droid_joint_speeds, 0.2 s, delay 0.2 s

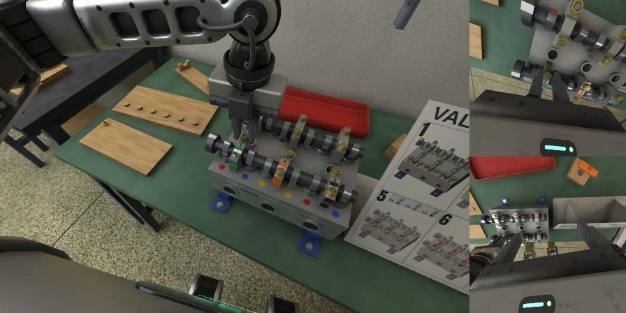R joints 128 33 -108 82 -60 98 -134, 468 -178 359, 0 0 -100, 0 -100 0, 110. L joints 88 29 -84 110 -90 96 -103, 384 69 173, 0 0 -100, -8 -100 0, 19. Torso joints 387. Base. Head 14 53. Camera 111 18 471, 58 15 -80, 25 -97 0

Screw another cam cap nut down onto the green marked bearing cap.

[0.00, 0.00, 0.00, 0.00, 0.00, 0.00, 0.00, 0.00, 0.00, -0.03, 0.00, -0.03, 0.00, 0.03, 1.93, 0.83, 0.001, 0.000, 0.000, 0.00, 0.00, 0.00]
